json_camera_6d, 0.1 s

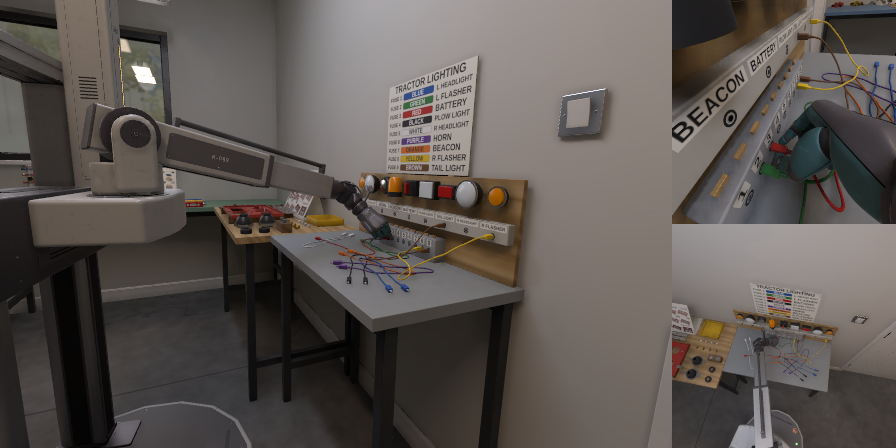R 195 46 1249, 52 70 49, 42 29 -86, 0, tips 11 36 121, 16 62 122, 7 32 70, -7 29 64, -17 31 56. Base. Camera 1074, 2 -99 -17
{"arm": {"position": [0.195, 0.046, 1.249], "rotation": [0.747, -0.649, 0.145, 0.418, 0.289, -0.861], "gripper": 0.000, "thumb": [0.011, 0.036, 0.121], "index": [0.016, 0.062, 0.122], "middle": [0.007, 0.032, 0.070], "ring": [-0.007, 0.029, 0.064], "little": [-0.017, 0.031, 0.056]}, "base": [0.000, 0.000, 0.000]}

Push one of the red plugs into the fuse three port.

{"arm": {"position": [0.178, 0.031, 1.245], "rotation": [0.741, -0.653, 0.156, 0.427, 0.279, -0.860], "gripper": 0.006, "thumb": [0.014, 0.030, 0.122], "index": [0.015, 0.067, 0.123], "middle": [0.007, 0.034, 0.081], "ring": [-0.008, 0.030, 0.071], "little": [-0.017, 0.031, 0.061]}, "base": [0.000, 0.000, 0.000]}
